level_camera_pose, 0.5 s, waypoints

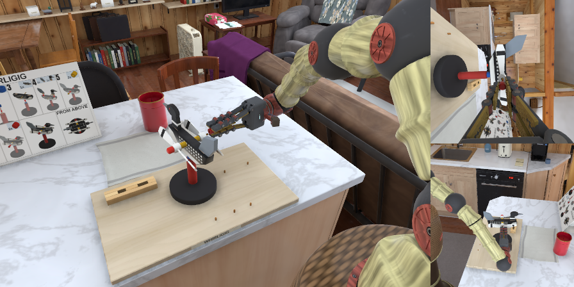R -7 496 724, -81 0 -58, 0 -100 0, 16. Base. Camera 692, -1 60 80, 100 2 0
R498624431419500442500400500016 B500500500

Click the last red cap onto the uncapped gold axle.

R497624428419500441500400500000
